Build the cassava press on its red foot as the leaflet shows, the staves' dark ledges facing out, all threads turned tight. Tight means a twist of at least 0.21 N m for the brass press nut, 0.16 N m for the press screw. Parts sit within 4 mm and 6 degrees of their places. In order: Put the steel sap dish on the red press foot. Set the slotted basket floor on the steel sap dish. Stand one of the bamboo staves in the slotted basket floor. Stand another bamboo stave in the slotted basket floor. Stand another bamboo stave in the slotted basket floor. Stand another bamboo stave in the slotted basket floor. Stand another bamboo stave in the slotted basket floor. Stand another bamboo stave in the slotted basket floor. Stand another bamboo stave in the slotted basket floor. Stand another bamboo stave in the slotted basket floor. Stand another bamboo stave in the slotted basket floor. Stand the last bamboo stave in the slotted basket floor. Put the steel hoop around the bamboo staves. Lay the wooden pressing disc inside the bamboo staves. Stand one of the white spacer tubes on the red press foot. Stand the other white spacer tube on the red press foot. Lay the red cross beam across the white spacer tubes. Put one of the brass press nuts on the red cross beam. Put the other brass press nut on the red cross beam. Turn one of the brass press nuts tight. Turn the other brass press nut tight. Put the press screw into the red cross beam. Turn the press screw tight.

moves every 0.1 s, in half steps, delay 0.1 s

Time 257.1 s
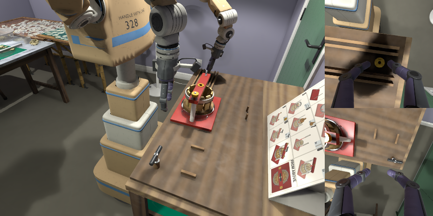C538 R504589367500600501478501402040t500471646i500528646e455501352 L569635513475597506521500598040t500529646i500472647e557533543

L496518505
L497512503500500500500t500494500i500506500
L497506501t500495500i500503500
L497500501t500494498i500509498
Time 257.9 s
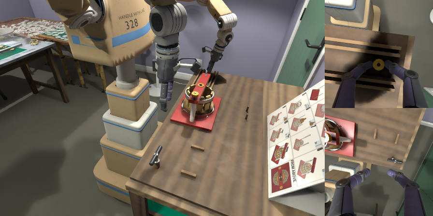C538 R504589367500600501478501403040t500471646i500528646e455501352 L569639514475597506522500598026t500521646i500479646e557538542

Lt500495499i500507498
Lt500488495i500517493
Lt500480491i500526488
L497494501t500481492i500526488
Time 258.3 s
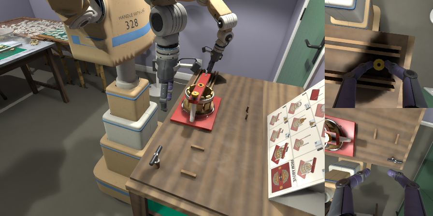C538 R504589367500600501478501403040t500471646i500528646e455501352 L569639514475597506522500598022t500519646i500481646e557538542

L497480501t500481492i500526488
L497460497500496500500i500527488
L490434477500478500500
L482414454500462500500
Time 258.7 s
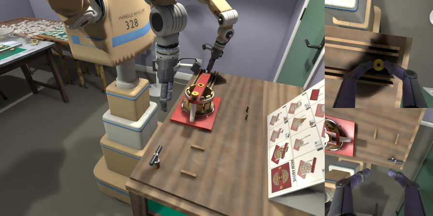C538 R504589367500600501478501402040t500471646i500528646e455501352 L569633512475597505518500598020t500518645i500481646e557535543

L476416432500458500500
L473426413499456502500e498462467
L470434404499456502500
L469438401499458502500e495468450
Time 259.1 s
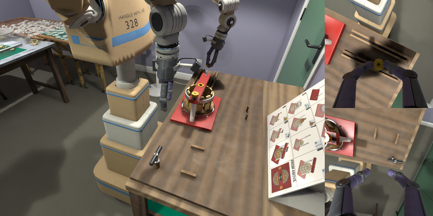C538 R504589367500600501478501402040t500471646i500528646e455500352 L564616495475597496486500599020t500518645i500481646e557527543

L467442402498460499500e492474447
L467444402498460499500e490476446
L469446403497458501500
L468444398497456501500
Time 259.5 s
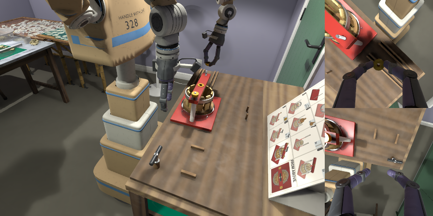C538 R504589367500600501478501403040t500471646i500528646e455500352 L558604473478597489456501590020t500518645i500481646e555520532

L468454398498454499500e477480430
L470466405498454499500e474484431
L479492440497468501500e484502455
L491518479497484501500
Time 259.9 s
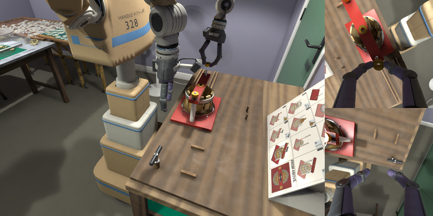C538 R504589367501600501478501402040t500471646i500528646e455500352 L552595451483597482430501571020t500518645i500481646e551516517

L498516499
L498504504
hold
hold
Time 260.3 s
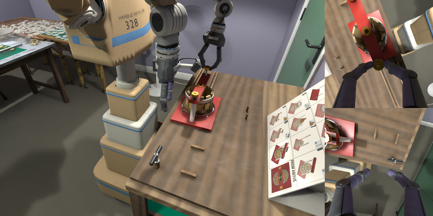C538 R504589367500600501478501402040t500471646i500528646e455500352 L551598450483597480427501568020t500518645i500481646e551518516

hold
hold
R498496504 L500498506
L501498509
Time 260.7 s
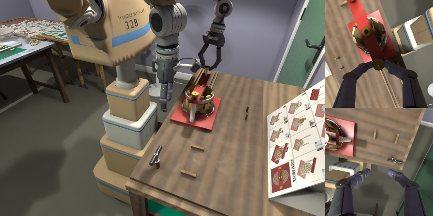C538 R504589367500600501478501403040t500471646i500528646e455500352 L551598450483597480427501568020t500518645i500481646e551518516

L500498506
hold
hold
hold
L499494502
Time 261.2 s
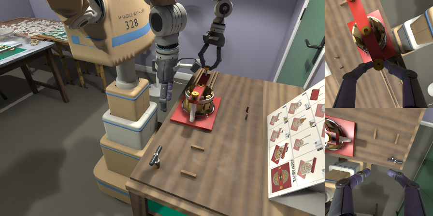C538 R504589367500600501478501403040t500471646i500528646e454500352 L551598450483597480427501568020t500518645i500481646e551519516

L499496502
L497502501
L497508503
L498510504
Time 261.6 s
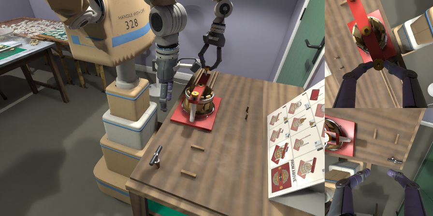C538 R504589367500600501478501403040t500471646i500528646e454500352 L551599450483597480427501568020t500518645i500481646e551519516

L498508504
L498508504
L498508504
L498508504
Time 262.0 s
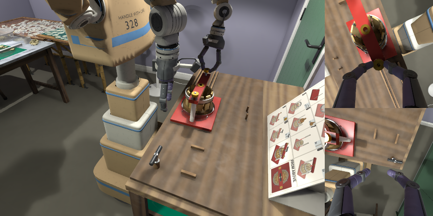C538 R504589367500600501478501402040t500471646i500528646e454500352 L551602450483597480427501568020t500518645i500481646e551520516

L498510504
L498510504
L498506504
hold
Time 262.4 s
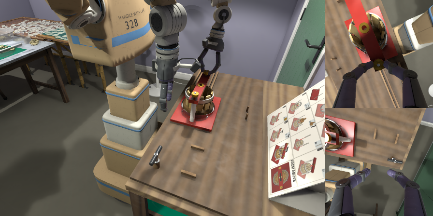C538 R504589367500600501478501403040t500471646i500528646e455500352 L551604450483597480427501568020t500518645i500481646e551522516

L498496504
hold
hold
L498498504
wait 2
Lt500485494i500523490
Lt500494498i500510497
Lt500501500i500499500
Lt500503500i500497500
Lt500504500i500496500
Lt500506500i500494500
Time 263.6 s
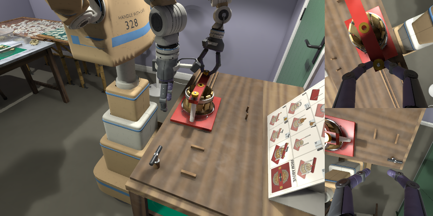C538 R504589367500600501478501403040t500471646i500528646e455500352 L551604450483597480427501568024t500520645i500479646e551522516

Lt500506500
hold
L499498502501500498500t500503500i500497500
R508496516500492500500 L497496501510500491500t500502501
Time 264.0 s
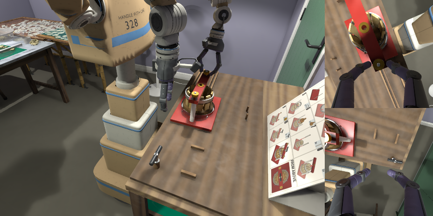C538 R504589367500600501478501403040t500471646i500528646e454500352 L551604450483597480427501568036t500527645i500474646e551522516

R521496533500484500500 L496494500519500484500
R539498553500470500500 L494492498526500478500
R555498572498458499500 L494492498526498478500
R563498584498452499500 L497496501517482485500e462484450
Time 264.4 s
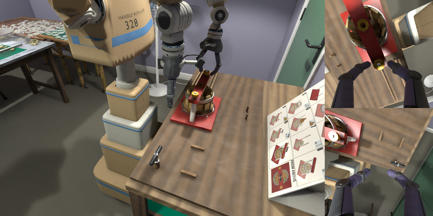C538 R509589373500600501491501400040t500471646i500528646e461499356 L551604449493600493427500568040t500529646i500472646e546519506

R567500590500450500500 L498502506508466492500
R566508592500446500500 L498502506501472498500
R562516586501444498500 L498498504500488500500
R552538569501444498500
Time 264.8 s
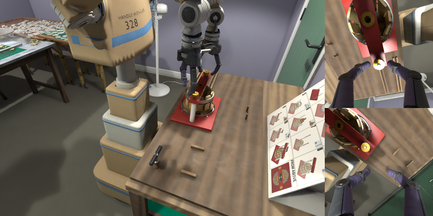C538 R524590392499600500529500404040t500471646i500528646e478498370 L551604449500600501416500555040t500529646i500472646e542518500

R535560547501450498500
R517558527501466498500
R505540509499486497500
R497520501
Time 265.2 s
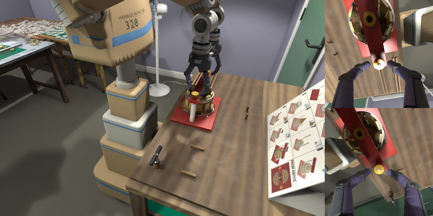C538 R532600403499600500559501419040t500471646i500528646e489505380 L552604449500600501415500553040t500529646i500472646e541518499

L497498503
hold
hold
R499498502t500502500i500498500 L498498504498500499500t500498500i500502501
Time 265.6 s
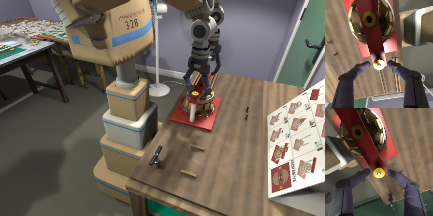C538 R532604403500600500562500421040t500471646i500528646e490506380 L551604449500600501415500553040t500529646i500472646e541518499

Rt500504499i500495499 L498498506t500495499i500506499
Rt500504500i500496500 Lt500495500i500504500
Rt500504501i500495501 Lt500495500i500505500
Rt500503501i500497501 Lt500496500i500504500
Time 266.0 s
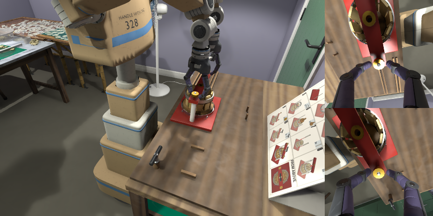C538 R532604403500600500562500421034t500474645i500525646e490506380 L551604450501600500415500553032t500525646i500476646e542518500

Rt500504500i500496500 Lt500495500i500504500
Rt500505500i500495500 Lt500498500i500501500
Rt500507498i500490497 Lt500491497i500512496
Rt500514495i500481493 Lt500486494i500520492
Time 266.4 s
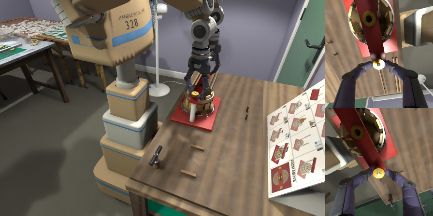C538 R532604403500600500562500421027t500478646i500522646e490506380 L551604450500600500415500553026t500521646i500479646e542518500

R497498501502508501500t500519492i500473488 L499498502499508502500t500490496i500515495
R497498501502548501500t500518492i500475489 L497498501499548502500t500489497i500516495
R497496501500592500500t500519493i500474489 L497496501500592500500t500489497
R497496501498610499500t500518493i500475489 L497496503501610498500t500488496i500517494e489476495
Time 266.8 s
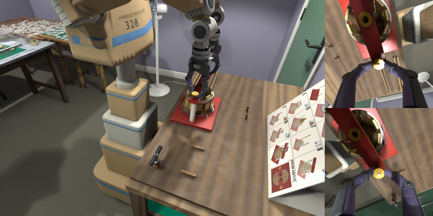C538 R532604403500600501548501412021t500481646i500518646e490508379 L551604450500600500425500566022t500519645i500481646e542517500

R497496501500614500500 L497498503498614499500t500486494i500519492
R497496501500612500500t500517493i500476490e503514497 L497498503500612500500i500520492
R497496503499612502500t500516493i500477490 L497496503500612500500t500484494i500522491
R497496503499612502500t500516494i500478491 L497496503500612500500i500523491
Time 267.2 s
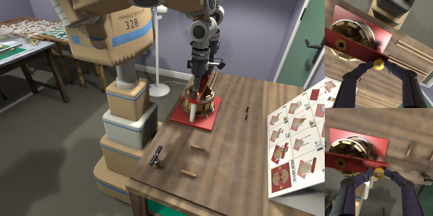C538 R532604403500600501466501406021t500481646i500518646e490511377 L551604450500600500501500600021t500518645i500481646e540512500

R497498503500614500500t500515494e504516500 L497496503500614500500e493492495
R496496505500616500500i500478491 L497496503500614500500e499502497
R498496506500616500500i500479491e504500506 L496498505500616500500t500485494i500521492e499504497
R498498506499614502500 L498498506500616500500t500486495i500519493e499502497
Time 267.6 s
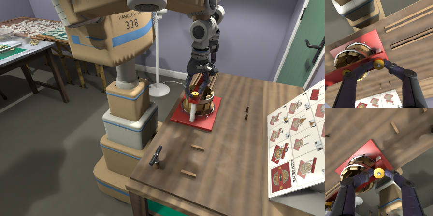C538 R532604403500600501406500465021t500481646i500518646e490514375 L551604449500600500576500565020t500519646i500482646e538509499

R498496506499614502500e503500508 L498498506500614500500t500487495i500517493e499502497
R498496506500614500500 L498498504500614500500t500488496i500516494e499504497
R500496506498614499500e504500506 L496498505500614500500t500489496i500515495e499506497
R500496506500614500500 L498498506500614500500e501506498
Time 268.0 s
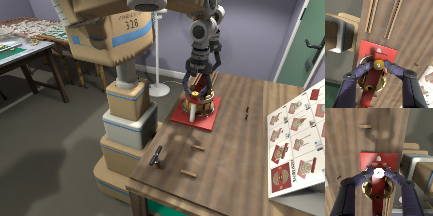C538 R532604403500600500413500549021t500481646i500518646e490514375 L551604450500600500599500483021t500519646i500482646e538509499

R500496506500616500500e504500506 L498498506500616500500t500489496i500514495
R500496504500614500500e504498506 L498498504500614500500t500489496i500513495e497502497
R500496504500614500500e504498506 L498498506500614500500t500490497i500512496e503508499
R500498504500614500500 L498498506500612500500e503508499
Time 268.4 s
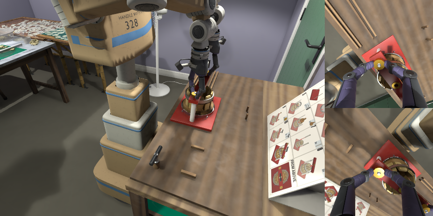C538 R532604403500600500481500598021t500481646i500518646e490514376 L551604450500600500551500414021t500519646i500482646e538509499

R500496504500616500500e503502503 L498498504500614500500e501506498
R501496503500616500500e502500505 L498498504500616500500i500511496e501504498
R501496503500612500500e502500505 L498498506500614500500t500491497i500510497e501504498
R501496503500614500500e502504501 L498498504500614500500t500492497i500509497e498502499
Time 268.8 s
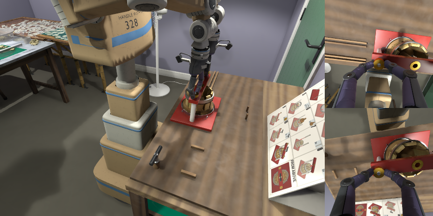C538 R532604403500600500563500578021t500481646i500518646e491514376 L551604450500600500467500406021t500519646i500482646e538509499

R501496503500614500500e501502503 L498498504500612500500e499502497
R501496503500614500500 L498498504500614500500i500508497
R501496503500606500500t500512496i500483494 L498498504500606500500t500494498i500506498
R499496502500566500500t500504499i500494499e501508498 L500498504500566500500t500498499i500503499
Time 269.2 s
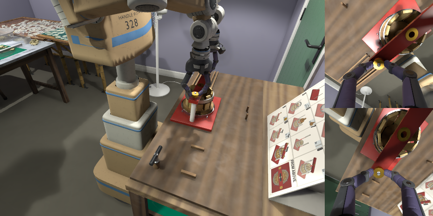C538 R532604403499600500599501513021t500481646i500518646e491515376 L551604450500600500411500454021t500519646i500481646e537508499

R499496502498528499500t500499500i500501500 L500496504500528500500t500502500i500499500
Rt500497500i500503500 Lt500504500i500497500
Rt500496500i500505500 Lt500505500i500495500
Rt500495500i500506500 Lt500506500i500494500
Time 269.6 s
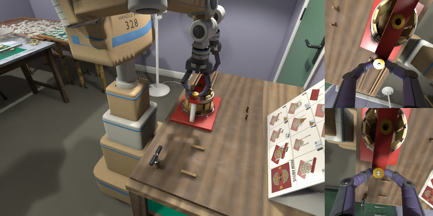C538 R532604403499600500596501472025t500478646i500520646e491516376 L551604450500600500400500494025t500522646i500480646e536506498

L497498501t500504500
hold
R499498502500492500500 L497498503498492499500
R499498502501452498500 L498498504498452499500
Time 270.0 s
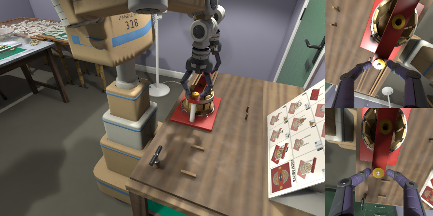C538 R532604403500600500596500472035t500474646i500525646e491516375 L551604450500600500400500494036t500527646i500474646e536506498

R498496504501410498500 L498498504499408502500
R497496503500392500500 L498498504499392502500
R497498503500386500500e501478513 L498496504500386500500
R497498503500386500500 L497496503500386500500
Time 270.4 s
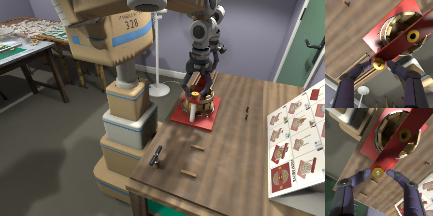C538 R533604403500600500596500528036t500473646i500526646e490514376 L551604450500600500419499441036t500527646i500474646e539510500

R497496503500388500500 L497498503500388500500
R497496503500386500500 L497498503502386501500
R497496501500386500500e500478515 L497498503502386501500
R497498501501384498500 L497498503501384498500e502514496
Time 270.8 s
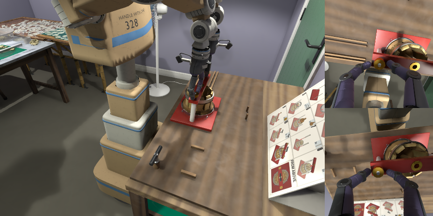C538 R532604404500600500541500591036t500473646i500526646e490509378 L551604450500600500492500400036t500527646i500474646e541515501

R497496503501386498500e503492510 L498498504501386498500e497502497
R497496503500386500500 L498498504500386500500e497500497
R497498501500384500500e503504503 L497498501500386500500e497500497
R499498502501388498500 L497498501500388500500e497500497
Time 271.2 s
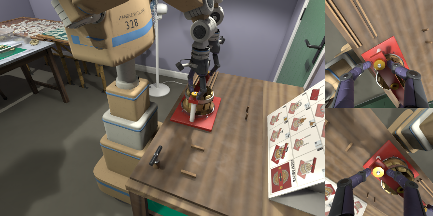C538 R532604403500600500456499590036t500473646i500526646e490505381 L551604450500600500572500431036t500527646i500474646e542516501

R497498501501386498500e504504502 L497496501500386500500e499504497
R497496501498386499500e504508500 L497496503500386500500e499504497
R497496501498388499500 L498498504500386500500e497500497
R498498504500384500500e503504503 L498498504500384500500e497502497
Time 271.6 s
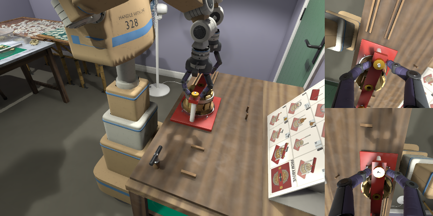C538 R532604403500600500403500525036t500473646i500526646e490506380 L551604450500600500600500509036t500527646i500474646e542516500

R499496502500388500500 L497498503500388500500e499504497
R497496501501386498500e502504501 L499498502500386500500e499504497
R497498501501386498500e502508496 L499498502500388500500e499504497
R497498501500386500500e503506499 L497498503500386500500e499504497
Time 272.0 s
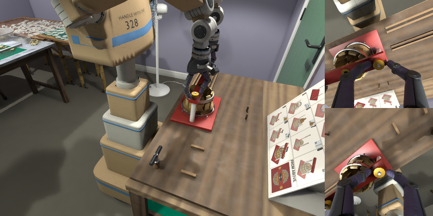C538 R532604403500600500418500442036t500473646i500526646e490505381 L551604450500600500558500582036t500527646i500474646e541516500

R499496502500386500500e504506502 L497498503500384500500e499502497
R498498504500386500500e504504502 L498496504498384499500e498500499
R499498502501384498500t500506500i500496500e503502503 L499496502498384499500t500495500i500505500e500502500
R499496502501386498500 L498498504500388500500e499504497
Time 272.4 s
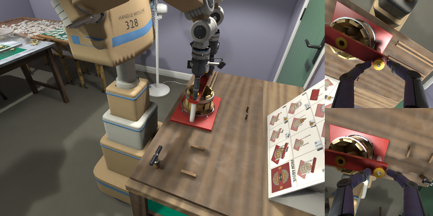C538 R532604403500600500492500400036t500473646i500526646e490506380 L551604450500600500474500596036t500527646i500474646e541516500

R497496501500394500500 L498498504500396500500t500495500
R497498501500432500500t500504500i500496501 L498498504500432500500t500495500i500505500
R499498502500482500500t500501500i500496501 L498498504500482500500t500497499i500504499
R497496501500542500500t500505498i500494498 L497498501500542500500t500491497i500513496
